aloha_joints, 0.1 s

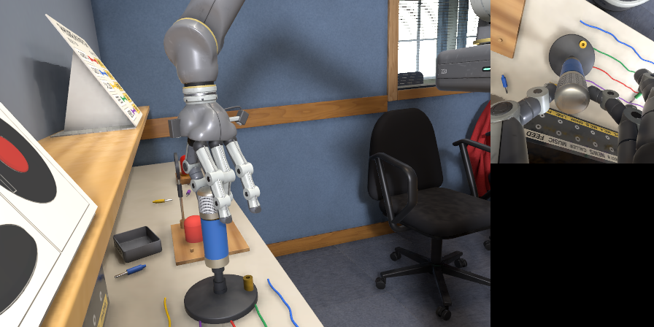R joints -14 49 -16 95 9 45 -149, 642 22 225, 0 1 -100, -56 83 0, 40, tips 0 -33 175, 30 95 176, 0 30 177, -30 95 176. Torso joints 936. Base. Camera 587 650 430, -2 -97 -23, -100 4 -8
[-0.247, 0.858, -0.285, 1.662, 0.159, 0.780, -2.598, 0.26, 0.000, -0.033, 0.175, 0.030, 0.095, 0.176, 0.000, 0.030, 0.177, -0.030, 0.095, 0.176, 0.936, 0.000, 0.000, 0.000]

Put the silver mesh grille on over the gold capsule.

[-0.348, 0.891, -0.419, 1.659, 0.298, 0.820, -2.213, 0.17, 0.000, 0.001, 0.161, 0.030, 0.096, 0.176, 0.000, -0.020, 0.152, -0.030, 0.096, 0.176, 0.936, 0.000, 0.000, 0.000]
